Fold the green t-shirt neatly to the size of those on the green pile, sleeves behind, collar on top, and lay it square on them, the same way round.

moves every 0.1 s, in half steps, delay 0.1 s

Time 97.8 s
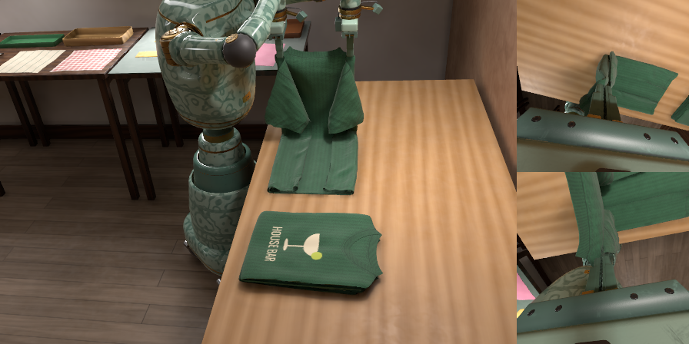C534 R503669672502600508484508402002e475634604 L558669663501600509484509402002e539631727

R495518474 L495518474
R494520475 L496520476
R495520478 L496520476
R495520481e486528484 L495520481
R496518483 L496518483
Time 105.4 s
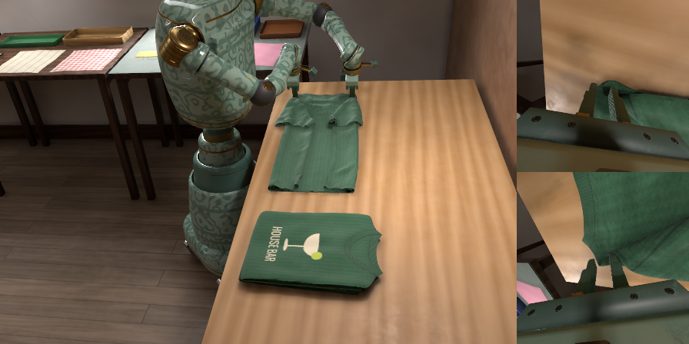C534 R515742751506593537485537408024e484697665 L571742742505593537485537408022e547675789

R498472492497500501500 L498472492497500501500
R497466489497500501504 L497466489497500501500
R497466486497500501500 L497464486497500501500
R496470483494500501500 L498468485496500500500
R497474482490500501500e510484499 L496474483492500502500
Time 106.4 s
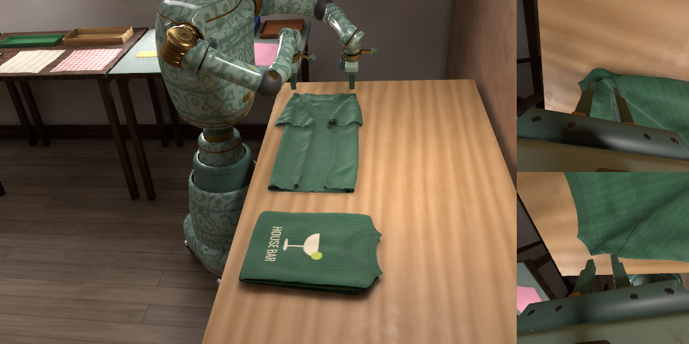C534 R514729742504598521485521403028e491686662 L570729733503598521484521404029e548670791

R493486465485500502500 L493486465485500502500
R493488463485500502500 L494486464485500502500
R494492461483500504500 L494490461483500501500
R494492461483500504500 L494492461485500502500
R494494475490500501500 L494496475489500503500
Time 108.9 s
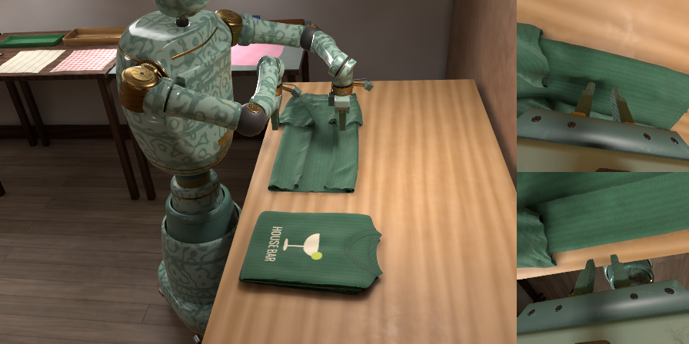C534 R494726654501600505485505401028e478678585 L550726646500600505485505401029e530671716

B509459500
B507467501
B506477500
B503487500
hold
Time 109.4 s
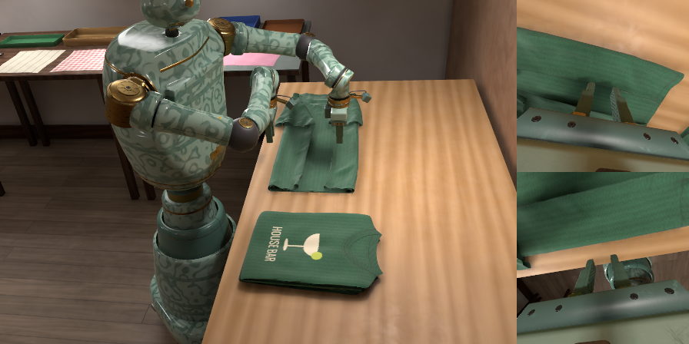C534 R490726636501600505485505401028e473678563 L546726627500600505485505401029e525671694

hold
hold
hold
hold
hold
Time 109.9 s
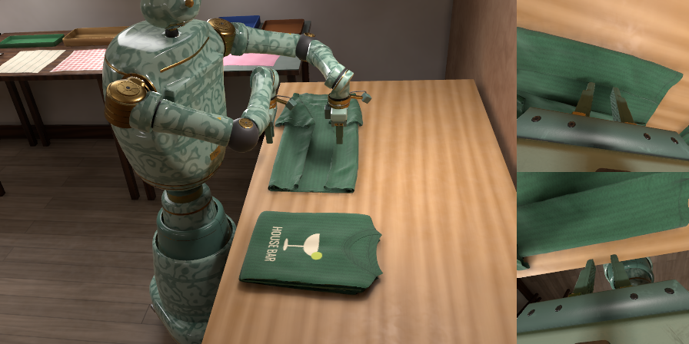C534 R490726636501600505485505401028e472678563 L545726628500600505485505401029e525671695

hold
R500500496 L487498520
R502500489 L476498539
R501502487 L468500553
R499502486500500500503 L465500556
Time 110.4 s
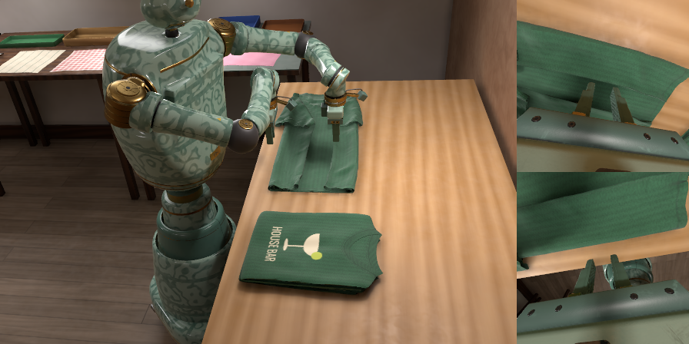C534 R490726635501600505485505401028e472678562 L541726634501600505485505401029e523670702

R501502484 L461500563499500502500
R502502482 L457500570
R504502479497500501500 L454500579
R503504476 L449502586500500500500
R503504472 L445502593497500501500
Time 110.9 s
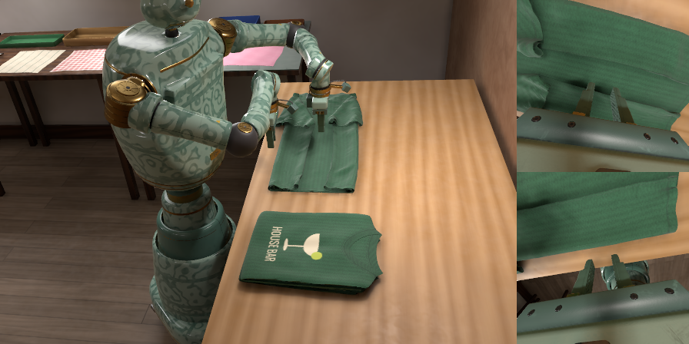C534 R491727630501600504485504401031e472678558 L532726651501600504485504401029e516667717

R503504469500500500504 L440502597
R504504467498500499500 L439504599
R505506465 L439506599499502502500
R506506464497500501500 L440506594
R505506461499500502504e490508470 L441506588499500502500
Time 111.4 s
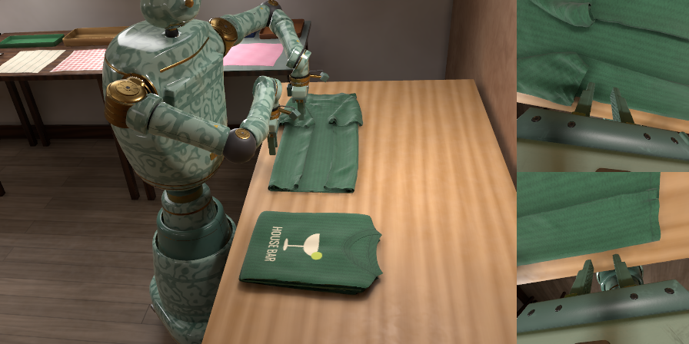C534 R492729621501600503485503401035e471678551 L516727677500600502484502401029e495653740

R505506461e488510469 L447506578497500501500
R505506461497502501500e490506470 L454508568
R507504462 L459508555
R506504464498500499504 L466510545499500502500
R505506465 L472512534
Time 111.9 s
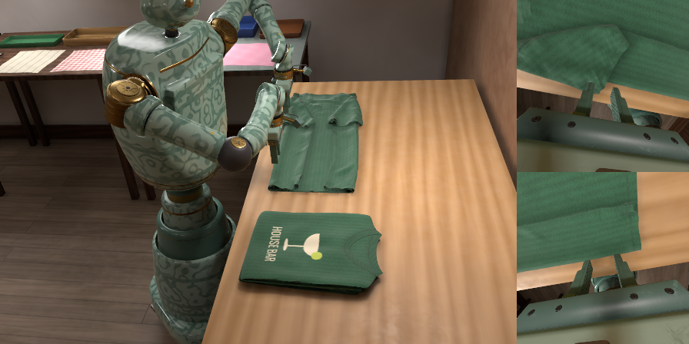C534 R494730610501600502484502401043e468680542 L503730696500600500484500401029e474633748

R504506467497500501500 L476516528e475488506
R503504472 L479520522
R504504474 L484520518
R505504477 L487520513
R504502479500500500503 L489520510
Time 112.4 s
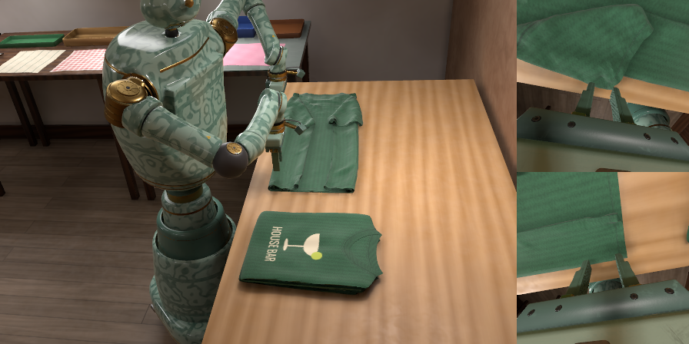C534 R495732603500600501484501401043e465680536 L498735702500600500484500401029e471632748

R502502482 L491518506
R502502485 L493516503
R501502487 L496514502
R502500489 L497512501
R500500493 L497506501
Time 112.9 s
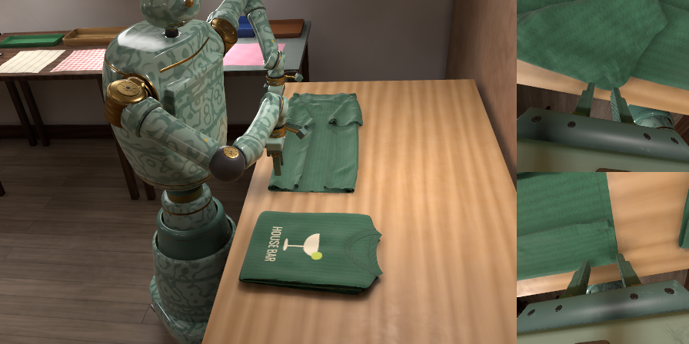C534 R495732599500600501484501401046e464680533 L496740703500600500484500401029e472633748

hold
hold
hold
L502512497
L505522496
L505524496
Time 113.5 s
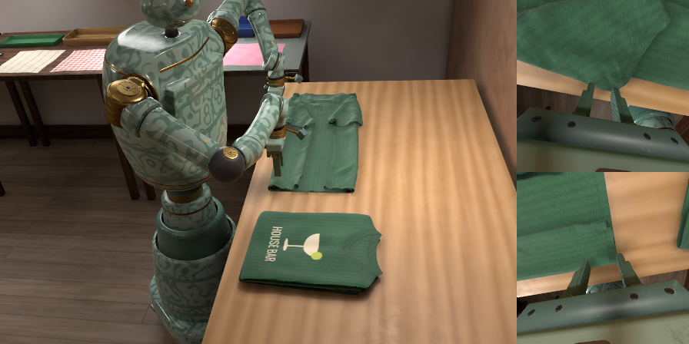C534 R495732598500600501484501401046e464680533 L497741703500600500484500401029e475635748

L504520498
L501516498
L500512500
L498510499
L500508500
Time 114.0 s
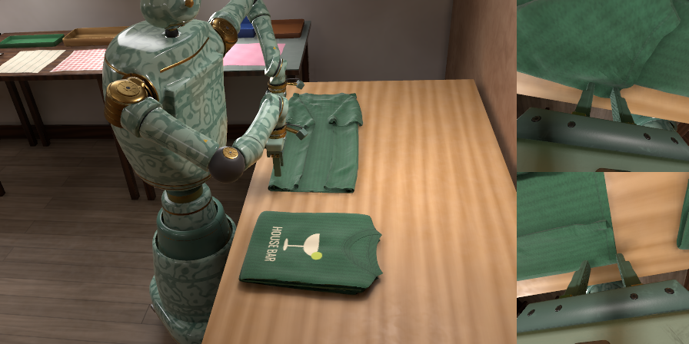C534 R495732598500600501484501401046e464680533 L497746702500600500484500401029e477638748

L500504500
L500504500
hold
hold
L500504500498500499497
hold
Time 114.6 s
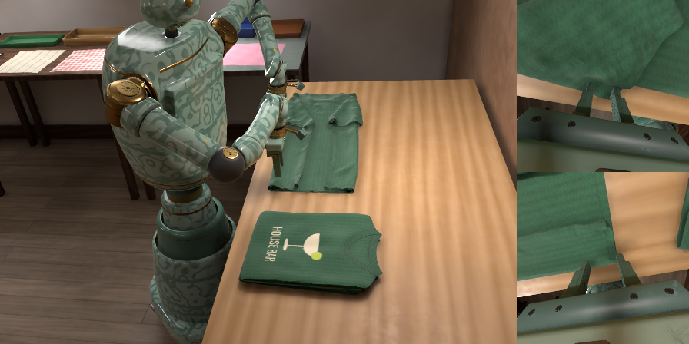C534 R495732598500600501484501401046e464680533 L497747702500600500484500401029e478639748

L499504502500500500500
hold
L499504502500500500496
hold
L501504503
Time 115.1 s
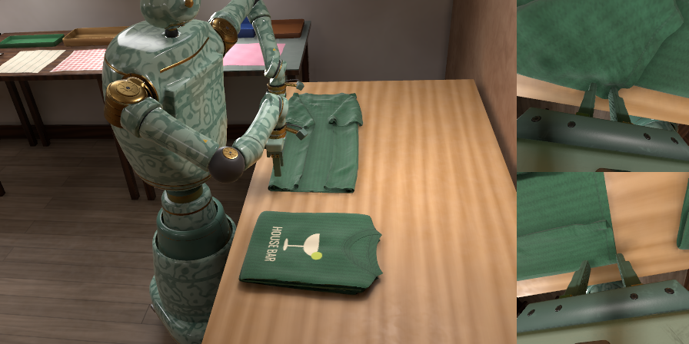C534 R495732598500600501484501401046e464680533 L497747702500600500484500401022e478639748

hold
L501504503500500500496
L500504504
L500504504500500500497
L499504502502500501491
hold
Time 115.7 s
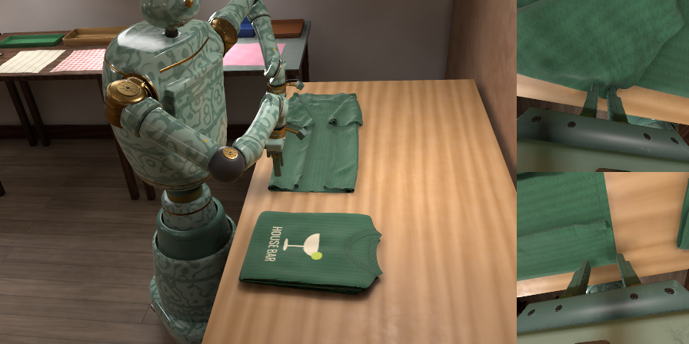C534 R495732598500600501484501401046e464680533 L498747703501600500484500401009e477639748

L500504500500500500505
L499504502
hold
hold
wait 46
L500502504500500500493
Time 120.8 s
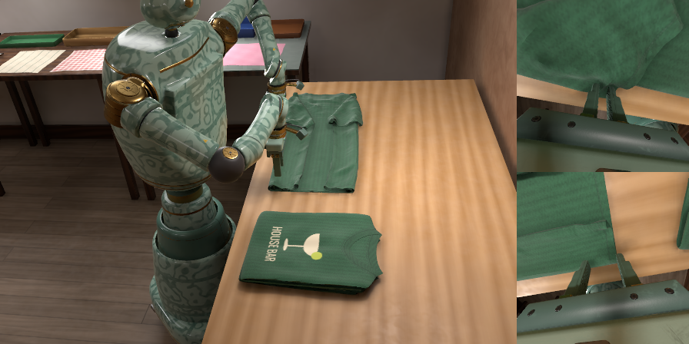C534 R495732598500600501484501401046e464680533 L497747703501600500484500401014e477638748

L501502506500500500493
L501504506500500500493
hold
L499502502500500500495
hold
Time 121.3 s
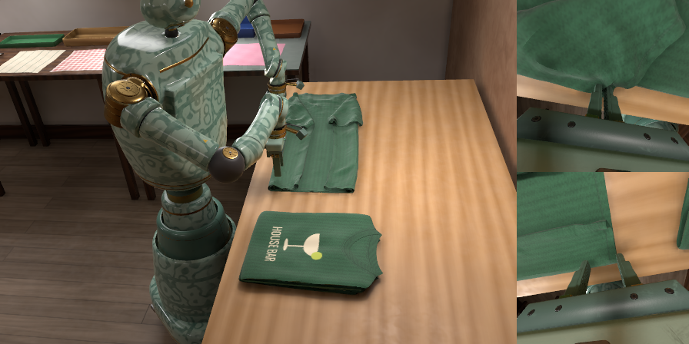C534 R495732598500600501484501401046e464680533 L498747704501600500484500401006e477638748

hold
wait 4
L500496500501500503500
L502490501501500506500
L504484500501500506500
L504482500501498506500
